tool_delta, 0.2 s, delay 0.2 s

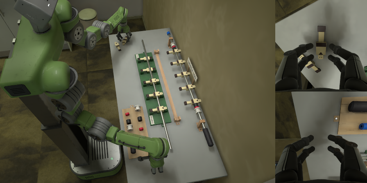R 79 1129 309, 0 100 -1, -16 1 99, 37, tips 19 -27 146, 18 26 146, -18 27 146, -18 -27 146. L -125 1199 1368, 0 100 -1, 97 0 -25, 42, tips 19 29 146, 18 -29 146, -18 -29 147, -18 29 146. Base. Camera 1231, -1 82 57, 100 1 0

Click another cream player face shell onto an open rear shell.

R500500500500500500501t500500500i500500500m500500499r500501500 L500500517500500500500t500500500i500500500m500500500r500500500 B500500500
